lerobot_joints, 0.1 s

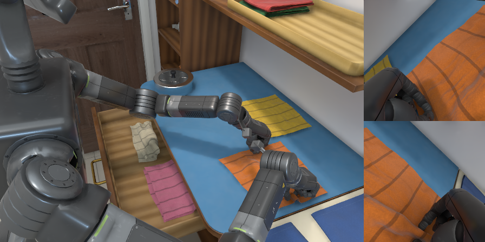R joints 55 28 -50 82 32 -66 33, 627 -162 775, 3 0 -100, 99 13 3, 8, tips 15 28 124, 16 58 125, 7 43 74, -10 40 66, -21 39 59. L joints 55 10 -49 74 19 -72 36, 627 40 774, 2 0 -100, -99 14 -2, 0, tips 16 -40 122, 17 -50 123, 6 -43 73, -10 -40 65, -21 -39 58. Torso joints 236. Base. Camera 158 -565 1470, 25 75 -61, 94 -33 -3
{"right_j1.pos": 54.9, "right_j2.pos": 27.9, "right_j3.pos": -50.5, "right_j4.pos": 81.8, "right_j5.pos": 31.7, "right_j6.pos": -66.3, "right_j7.pos": 33.5, "right_grip.pos": 8, "right_thumb_x.pos": 15.3, "right_thumb_y.pos": 27.7, "right_thumb_z.pos": 123.9, "right_index_x.pos": 16.0, "right_index_y.pos": 58.2, "right_index_z.pos": 125.1, "right_middle_x.pos": 6.5, "right_middle_y.pos": 43.3, "right_middle_z.pos": 74.1, "right_ring_x.pos": -9.9, "right_ring_y.pos": 40.4, "right_ring_z.pos": 65.7, "right_little_x.pos": -21.1, "right_little_y.pos": 39.1, "right_little_z.pos": 59.2, "left_j1.pos": 55.1, "left_j2.pos": 9.9, "left_j3.pos": -49.0, "left_j4.pos": 74.4, "left_j5.pos": 19.3, "left_j6.pos": -71.9, "left_j7.pos": 36.5, "left_grip.pos": 0, "left_thumb_x.pos": 15.7, "left_thumb_y.pos": -39.6, "left_thumb_z.pos": 122.0, "left_index_x.pos": 17.2, "left_index_y.pos": -49.9, "left_index_z.pos": 122.6, "left_middle_x.pos": 5.8, "left_middle_y.pos": -43.2, "left_middle_z.pos": 72.6, "left_ring_x.pos": -10.2, "left_ring_y.pos": -40.3, "left_ring_z.pos": 64.7, "left_little_x.pos": -21.5, "left_little_y.pos": -39.2, "left_little_z.pos": 58.4, "t1.pos": 236.4, "forward.pos": 0.0, "left.pos": 0.0, "turn_left.pos": 0.0}

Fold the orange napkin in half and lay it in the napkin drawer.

{"right_j1.pos": 55.0, "right_j2.pos": 27.8, "right_j3.pos": -50.5, "right_j4.pos": 81.7, "right_j5.pos": 31.7, "right_j6.pos": -66.3, "right_j7.pos": 33.5, "right_grip.pos": 5, "right_thumb_x.pos": 15.2, "right_thumb_y.pos": 31.8, "right_thumb_z.pos": 124.3, "right_index_x.pos": 16.1, "right_index_y.pos": 57.2, "right_index_z.pos": 125.3, "right_middle_x.pos": 6.5, "right_middle_y.pos": 43.1, "right_middle_z.pos": 74.1, "right_ring_x.pos": -9.9, "right_ring_y.pos": 40.5, "right_ring_z.pos": 66.3, "right_little_x.pos": -21.2, "right_little_y.pos": 39.1, "right_little_z.pos": 59.2, "left_j1.pos": 55.2, "left_j2.pos": 9.9, "left_j3.pos": -49.0, "left_j4.pos": 74.3, "left_j5.pos": 19.3, "left_j6.pos": -71.9, "left_j7.pos": 36.5, "left_grip.pos": 0, "left_thumb_x.pos": 16.6, "left_thumb_y.pos": -48.0, "left_thumb_z.pos": 119.2, "left_index_x.pos": 18.6, "left_index_y.pos": -42.5, "left_index_z.pos": 119.8, "left_middle_x.pos": 6.8, "left_middle_y.pos": -43.2, "left_middle_z.pos": 69.8, "left_ring_x.pos": -10.2, "left_ring_y.pos": -40.1, "left_ring_z.pos": 61.9, "left_little_x.pos": -20.4, "left_little_y.pos": -39.7, "left_little_z.pos": 55.5, "t1.pos": 236.4, "forward.pos": -0.1, "left.pos": 0.0, "turn_left.pos": 0.0}
